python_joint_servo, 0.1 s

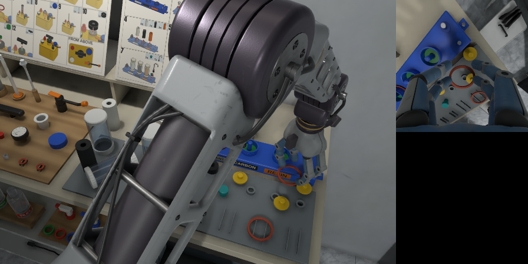R joints 22 41 92 -2 45 111, 862 -235 90, 3 -4 -100, -66 -75 1, 36, tips 18 -26 147, 18 26 146, -18 30 148, -18 -29 147. Torso joints 392. Camera 287 -162 748, 66 21 -72, 32 -95 2
arm.servo_j([0.380, 0.707, 1.612, -0.035, 0.780, 1.942])
arm.gripper.move(0.036)
arm.move_thumb(0.018, -0.026, 0.147)
arm.move_index(0.018, 0.026, 0.146)
arm.move_middle(-0.018, 0.030, 0.148)
arm.move_ring(-0.018, -0.029, 0.147)
torso.move(0.392)

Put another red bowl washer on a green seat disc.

arm.servo_j([0.332, 0.777, 1.456, -0.031, 0.858, 2.030])
arm.move_thumb(0.018, -0.026, 0.146)
arm.move_middle(-0.018, 0.015, 0.144)
arm.move_ring(-0.018, -0.016, 0.144)
